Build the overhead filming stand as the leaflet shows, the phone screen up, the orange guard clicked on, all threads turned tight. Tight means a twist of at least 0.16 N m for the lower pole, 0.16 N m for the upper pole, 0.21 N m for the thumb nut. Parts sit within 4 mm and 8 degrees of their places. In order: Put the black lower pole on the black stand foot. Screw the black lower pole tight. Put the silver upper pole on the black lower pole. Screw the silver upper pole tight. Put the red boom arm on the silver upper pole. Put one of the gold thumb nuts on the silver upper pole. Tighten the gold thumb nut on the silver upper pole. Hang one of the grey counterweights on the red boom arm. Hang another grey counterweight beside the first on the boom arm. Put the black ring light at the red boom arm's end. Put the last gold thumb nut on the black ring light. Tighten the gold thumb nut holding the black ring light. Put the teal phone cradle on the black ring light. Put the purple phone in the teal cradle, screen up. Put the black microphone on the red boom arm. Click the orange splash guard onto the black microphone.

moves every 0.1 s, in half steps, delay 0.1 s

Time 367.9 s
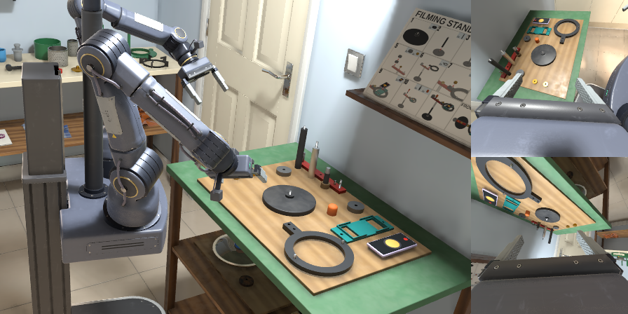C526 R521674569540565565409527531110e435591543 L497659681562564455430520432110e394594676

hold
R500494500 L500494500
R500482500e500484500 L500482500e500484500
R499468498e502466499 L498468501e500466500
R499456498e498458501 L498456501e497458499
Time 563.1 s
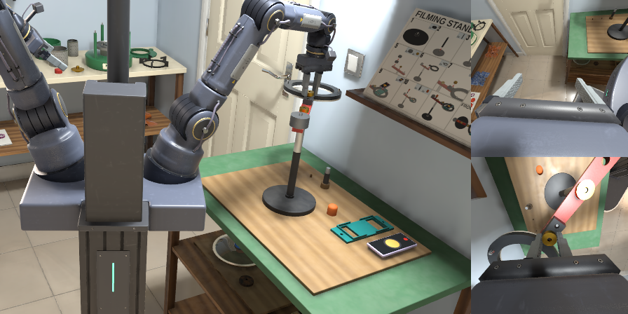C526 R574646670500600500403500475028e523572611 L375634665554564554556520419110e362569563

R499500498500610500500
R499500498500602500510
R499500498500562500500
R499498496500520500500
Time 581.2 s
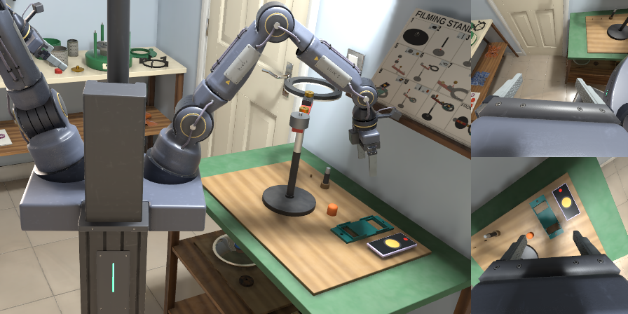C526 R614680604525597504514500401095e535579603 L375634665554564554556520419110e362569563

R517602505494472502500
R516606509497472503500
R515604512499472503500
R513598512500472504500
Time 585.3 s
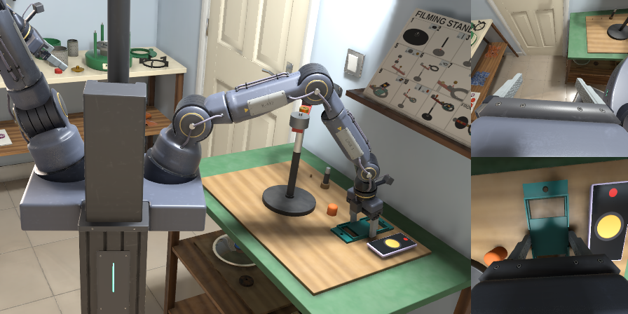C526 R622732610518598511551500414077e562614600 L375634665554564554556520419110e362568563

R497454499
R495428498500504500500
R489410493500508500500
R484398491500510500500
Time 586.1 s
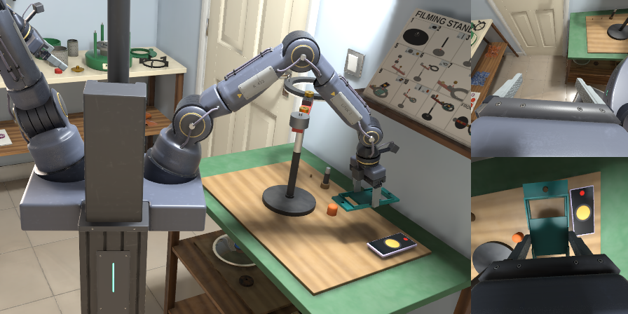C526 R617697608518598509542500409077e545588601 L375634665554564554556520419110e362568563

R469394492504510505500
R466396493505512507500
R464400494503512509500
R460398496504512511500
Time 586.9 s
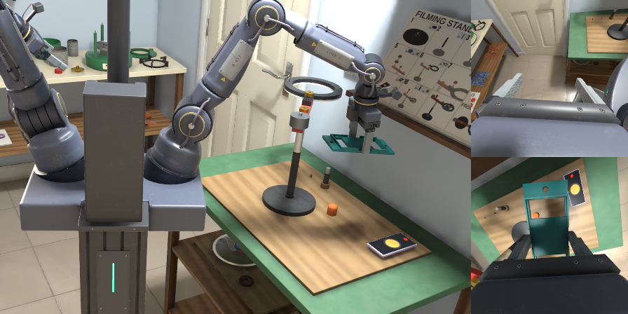C526 R600653606507599512523510403077e521570603 L375634665554564554556520419110e362569563

R427426533504514516500
R424446549503514514500
R424462566503514514500
R434482580502514512500
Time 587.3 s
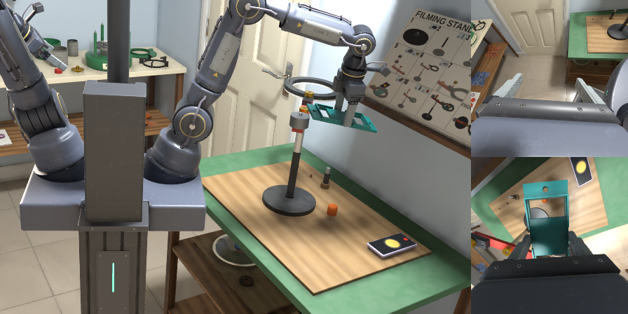C526 R585639615498599514511515402077e508565604 L375634665554564554556520419110e362569563

R444494591502514510500
R458502599498514507500
R472504602498514505500
R485502604497514503500
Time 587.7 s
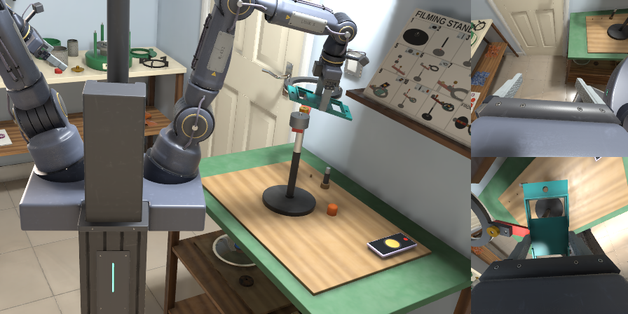C526 R573638635493599514500514401077e505565603 L375634665554564554556520419110e362569563

R494498606496514500500
R503496606494514496500
R509494605495514491500
R515494603494512489500e572532521
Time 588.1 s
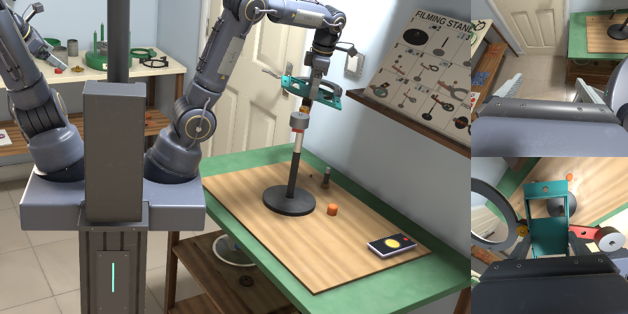C526 R572638658496599510489510401077e516568605 L375634665554564554556520419110e362569563

R518492602491512488500
R524494600490514484500
R523494604489512483500
R526498593489510483500
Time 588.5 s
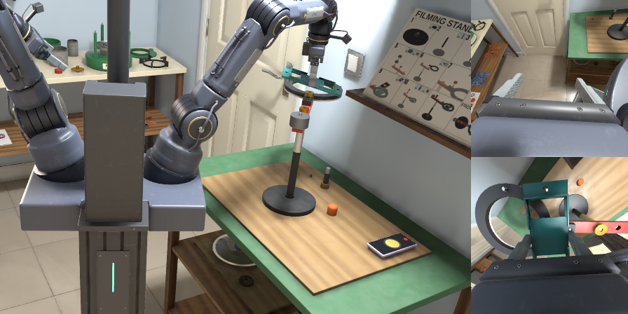C526 R577637681506600503481504402077e532579616 L375634665554564554556520419110e362569563

R523504581491510482500
R518514560494508483500
R513518536496504489500
R507510512498502494500
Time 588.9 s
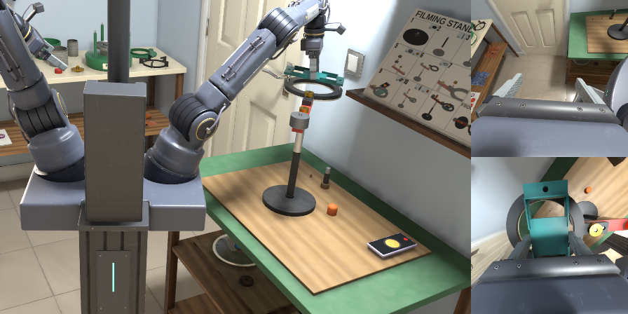C526 R581639698518598495474500403077e537588631 L375634665554564554556520419110e362569563

hold
hold
hold
hold
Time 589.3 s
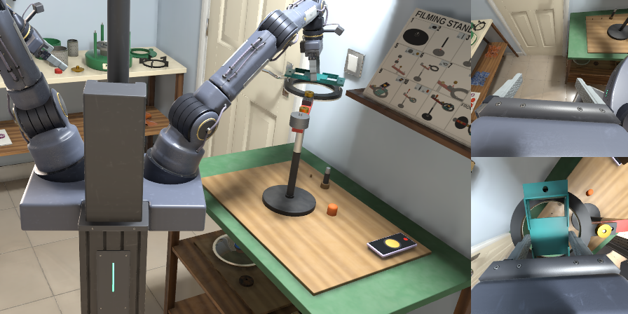C526 R582640699520598495474500404077e537588631 L375634665554564554556520419110e362569563

hold
R499498496
hold
R499498496
R499498496
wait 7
R499502496
R499506496
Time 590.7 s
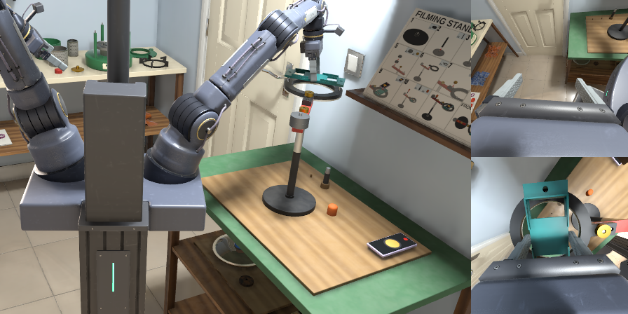C526 R582640699520598495474500403077e537588631 L375634665554564554556520419110e362569563

R499506496
R499506496
R499506496
R497506497
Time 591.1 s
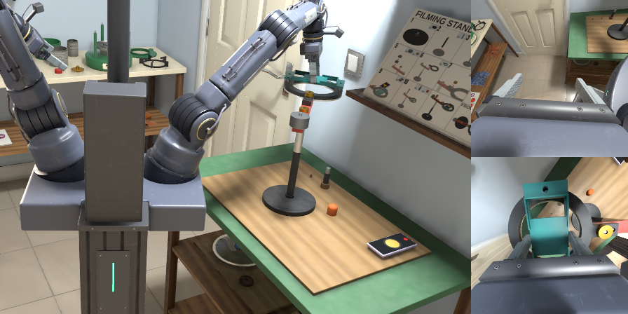C526 R582642698520598495474500404077e537588631 L375634665554564554556520419110e362569563

R497506497
R499504496
R499504496
R499504498
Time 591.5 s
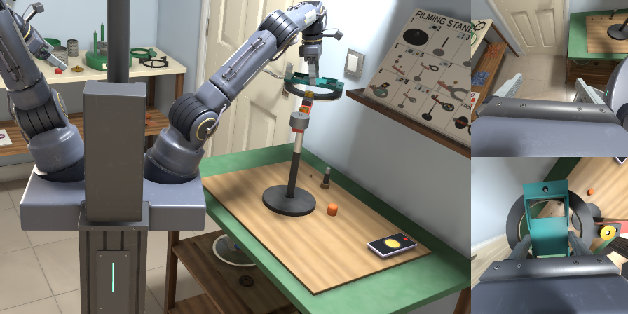C526 R582644698520598495474500404077e537588630 L375634665554564554556520419110e362569563

R499502498
hold
hold
hold
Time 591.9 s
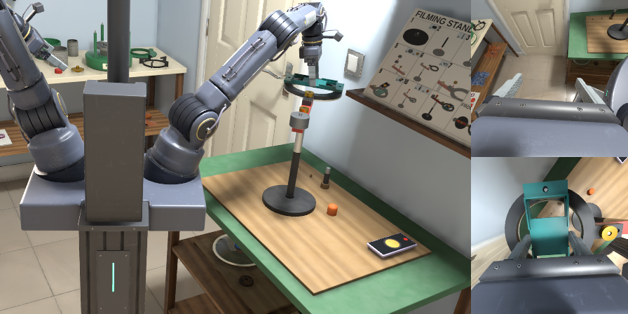C526 R582645698520598495474500404077e537588630 L375634665554564554556520419110e362569563

R499504496
R499508496
R499506498
R499504498
hold
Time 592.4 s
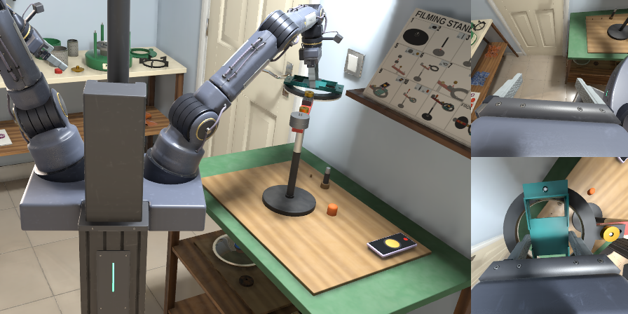C526 R582647698520598495474500403077e537588630 L375634665554564554556520419110e362569563

hold
hold
R499498496500500500512
hold
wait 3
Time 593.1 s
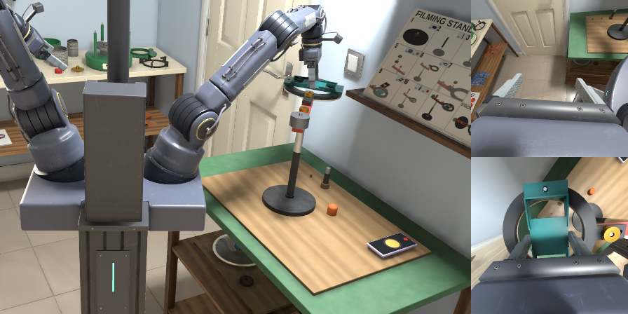C526 R582647698520598495474500404085e537588630 L375634665554564554556520419110e362569563

hold
R497498499
hold
hold
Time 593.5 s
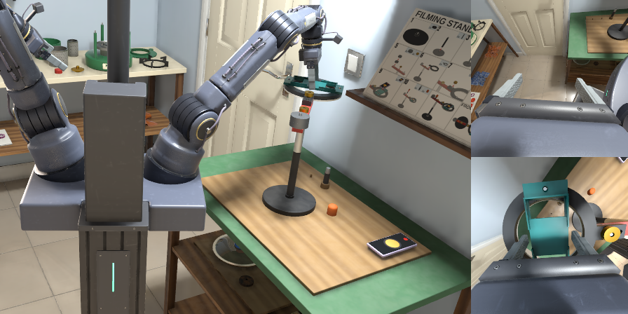C526 R582647698520598495474500403089e537588630 L375634665554564554556520419110e362569563

hold
R498470490502498499497
R498446477504494499497
R505450445508488497500
R512468412509482495500
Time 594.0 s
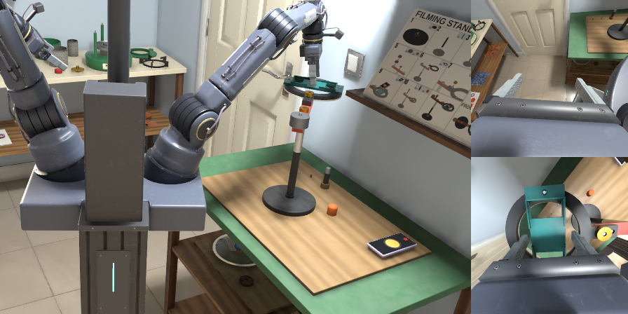C526 R582639693521598498478503402086e534583624 L375634665554564554556520419110e362569563

R518482393511478494500
R518492393509478495500
R523500394506480493500
R525506393504480494500
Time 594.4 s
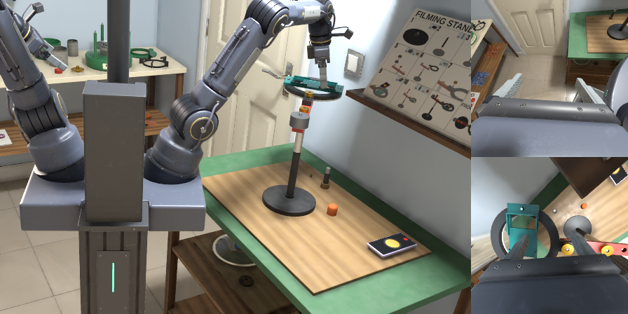C526 R587637672525597508493510401086e521571607 L375634665554564554556520419110e362569563

R526514392502480493500
R527520394499482492500
R529528393497482492500
R530536402493482494500
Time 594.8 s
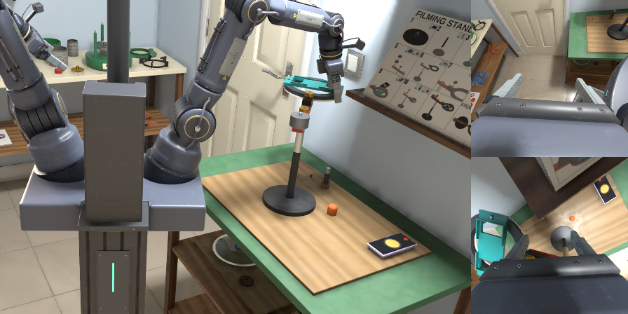C526 R593641649529595513508511401086e510566603 L375634665554564554556520419110e362569563

R533546405492484495500
R534554408492486495500
R537562414490486495500
R539570420488486496500
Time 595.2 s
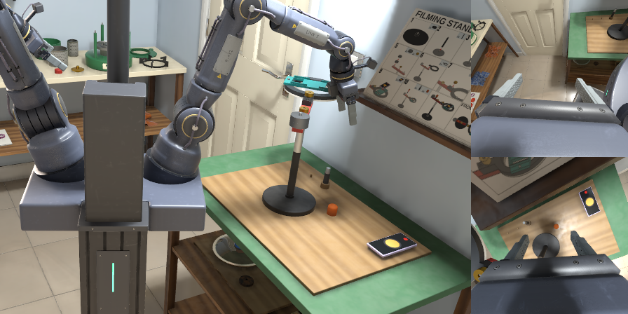C526 R602653627532594511521504402086e514567604 L375634665554564554556520419110e362569563

R541574425489488498500
R541578432489488500500e564530487
R543580437490488502500
R546580438490490502500
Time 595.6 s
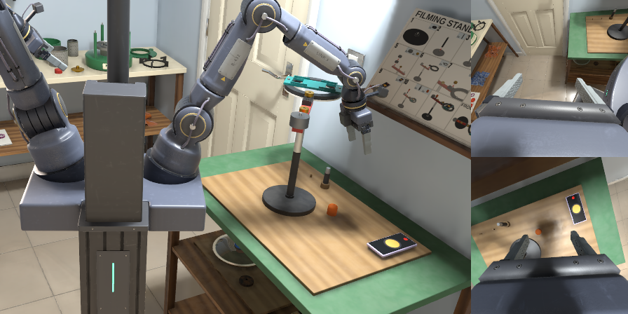C526 R610669613531595506529497404086e527574602 L375634665554564554556520419110e362569563

R546582445491490503500
R545582447493488505500
R547582449496488506500
R550584450496490508500
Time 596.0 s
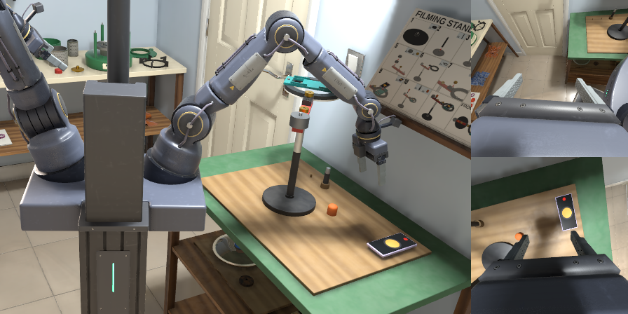C526 R621687601527596503538492408086e544586597 L375634665554564554556520419110e362569563

R551584453499490509500
R550584456502488510500
R548584461504488511500e559602457
R543578467503490509500
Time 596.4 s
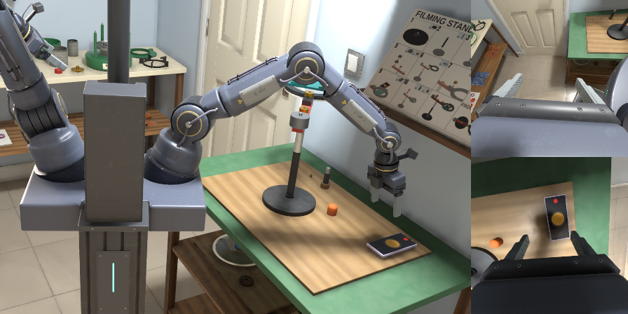C526 R632706591519598505546496411086e558607589 L375634665554564554556520419110e362569563

R532564477503492508500
R517546489502494506500
R507524495
hold
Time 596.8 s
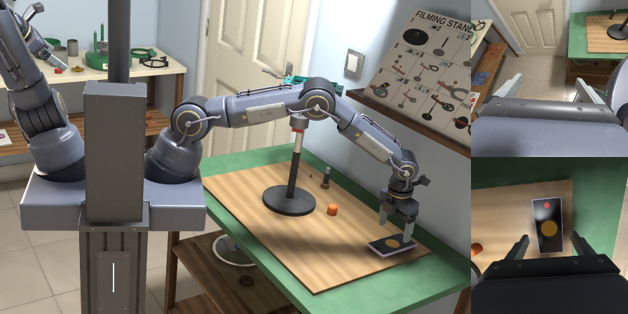C526 R638720587512599508551501414086e564622586 L375634665554564554556520419110e362568563

hold
hold
hold
hold
R499498503
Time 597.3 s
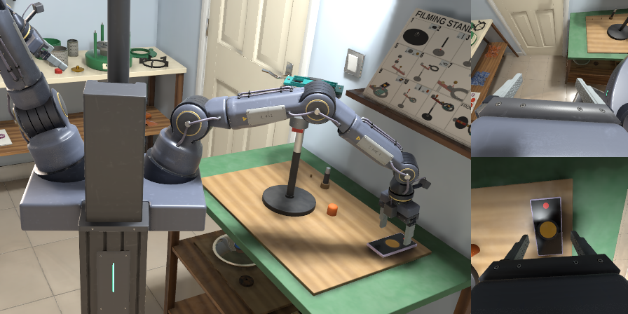C526 R639720587513599508551500414086e564622586 L375634665554564554556520419110e362568563

R500496504
hold
hold
hold
R499514503
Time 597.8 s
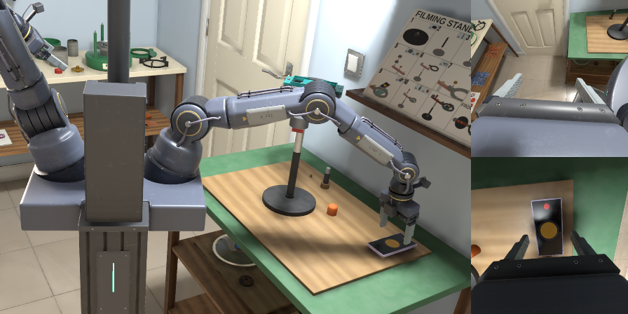C526 R639720587513599508551500414086e564622587 L375634665554564554556520419110e362568563

R500532504
R500540506
R502536506
R503524501
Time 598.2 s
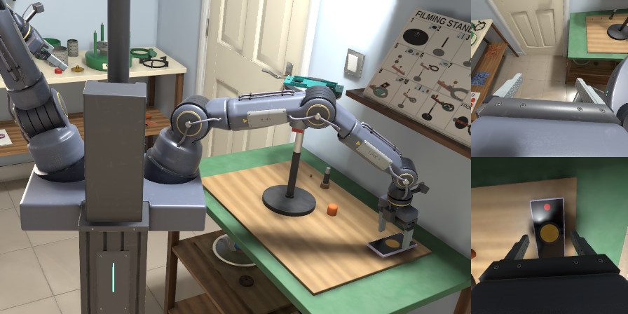C526 R639726589513599508551501414086e566628587 L375634665554564554556520419110e362568563

R500514500
hold
hold
R500498500499500498460
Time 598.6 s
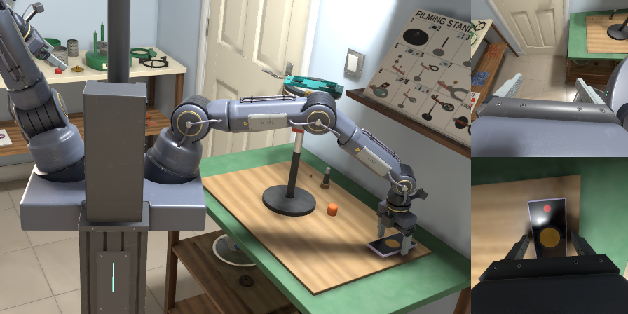C526 R640730589513599508551500414086e566629587 L375634665554564554556520419110e362568563

R500498500500500500460
R498498501500500500460
R498500501500500500460
R498500501500500500490
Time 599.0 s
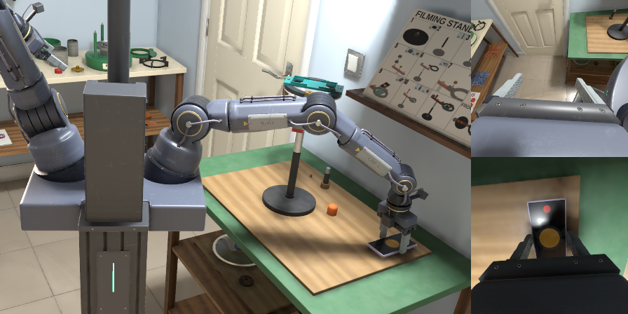C526 R640730589513599508551500414069e566630587 L375634665554564554556520419110e362568563

R498500501500500500490
R498500501500500500490
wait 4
R496480501497498499500
R492460503495494498500
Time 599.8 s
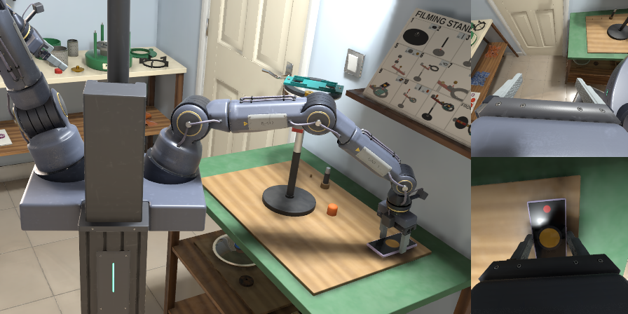C526 R640729589513599508551500414069e566628588 L375634665554564554556520419110e362568563

R483438511488488492500
R467428521483480489500
R457424529479474489500
R452424531479472489500
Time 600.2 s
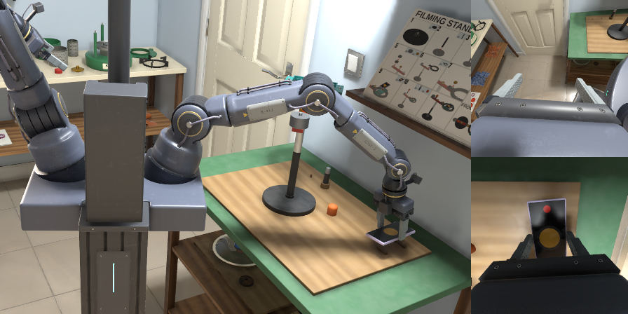C526 R635716592519598500561488421069e560609594 L375634665554564554556520420110e362568563

R449422534479472491500
R447420535478470493500
R445418535479468495500
R447418535482470496500
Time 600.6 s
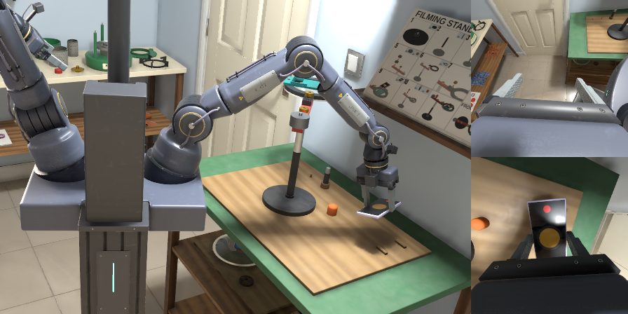C526 R624699599528596489575472441069e547590603 L375634665554564554556520420110e362568563

R447416535487468499500
R446416533489466500500
R448412532490466502500
R452414531492466503500
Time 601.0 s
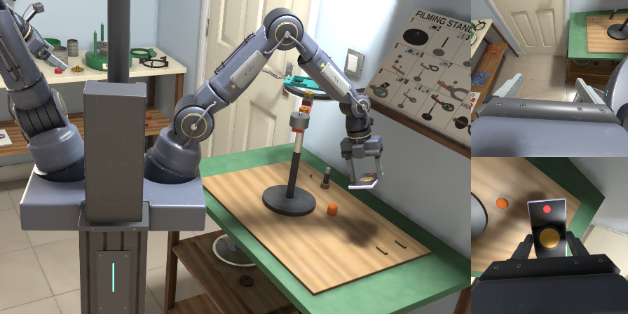C526 R612681607532594487587465465069e530576604 L375634665554564554556520419110e362568563

R455416529498466505500
R459416528500466506500
R462418529500466506500
R464420530502466506500
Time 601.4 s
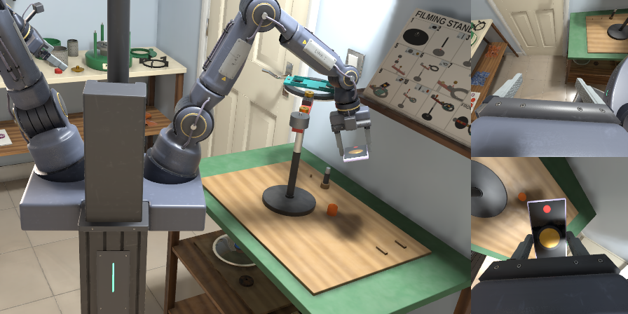C526 R602663613532595493594468489069e515568604 L375634665554564554556520419110e362568563

R467422531505466507500
R466424536505466507500
R468428541505466507500
R470432547505466507500
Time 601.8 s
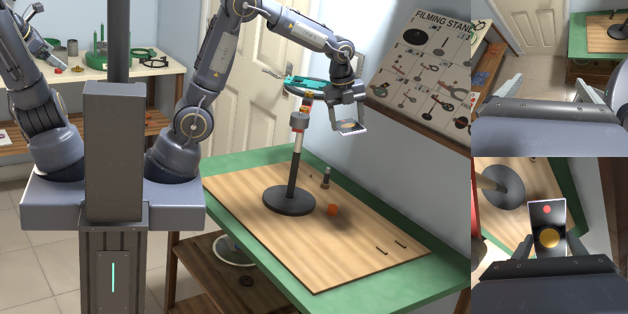C526 R594646621528596503595472513069e505564603 L375634665554564554556520419110e362568563

R471436555505466507500
R473444561505468507500
R477450570505466507500
R479460576505466507500
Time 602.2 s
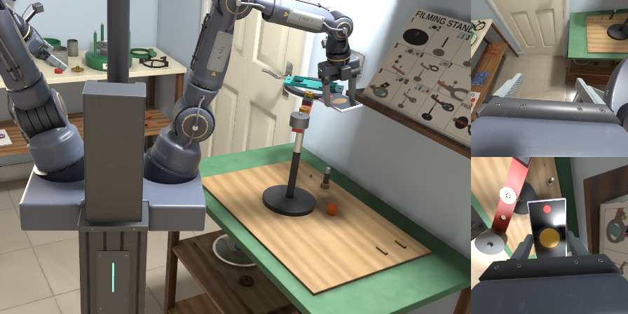C526 R588633634520597513590476537069e503564602 L375634665554564554556520419110e362568563

R479470582505466507500
R481478586502466506500
R483484587500466506500
R484490589500466506500
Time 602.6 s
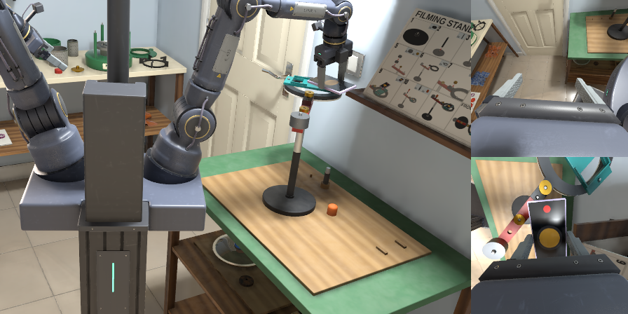C526 R583627655510598519576480562069e511566603 L375634665554564554556520419110e362568563

R484496591498466507500
R484500591496466506500e572534522
R488504588494468507500
R489508587495468508500
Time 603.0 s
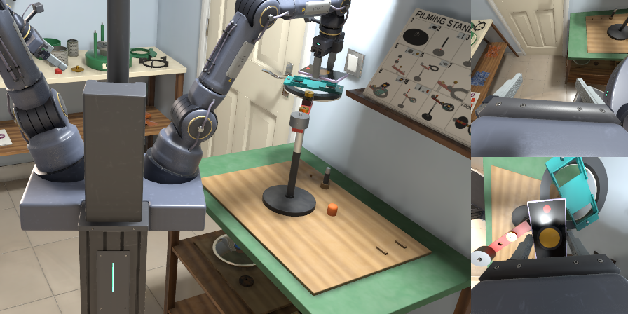C526 R580627672501599517561486578069e526574609 L375634665554564554556520419110e362569563

R486514588493466509500
R486520584491466510500
R489526574493470509500
R492530565495474508500
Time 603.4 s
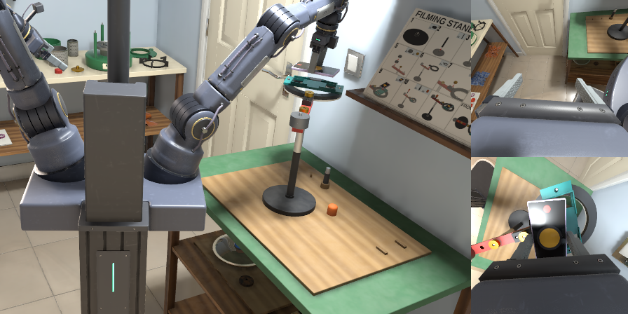C526 R578631691490599509540495592069e539587625 L375634665554564554556520419110e362569563

R492530543494478507500
R495526521495484504500
R498514505
hold
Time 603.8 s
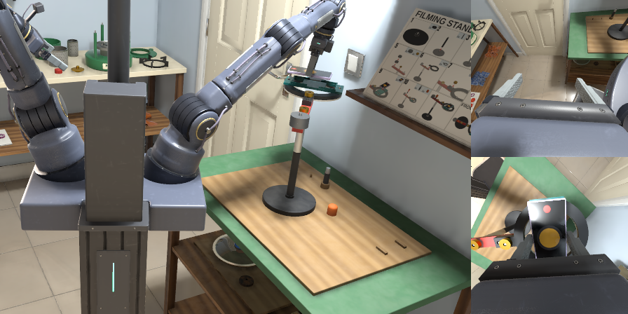C526 R577638700485599503526501596069e542595635 L375634665554564554556520419110e362569563

hold
hold
hold
hold
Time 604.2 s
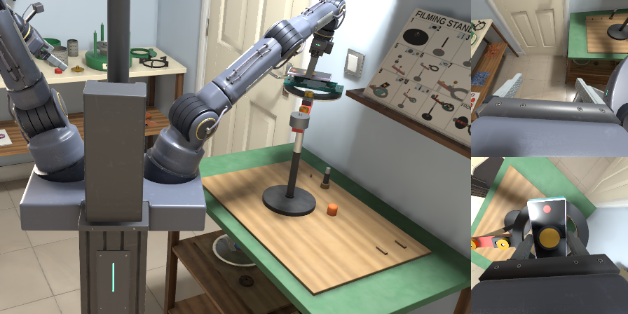C526 R577638700485599503526501596069e542595635 L375634665554564554556520419110e362569563

R496496495
hold
R498496494
hold
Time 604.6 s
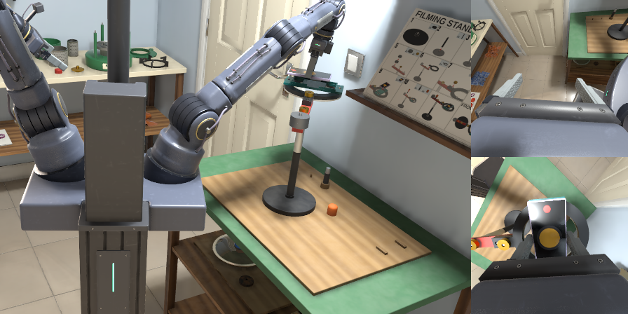C526 R577638700485599503526501596069e542595634 L375634665554564554556520419110e362569563

hold
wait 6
R503500497502500499500
R509504495505500496500
R516504492506498493500
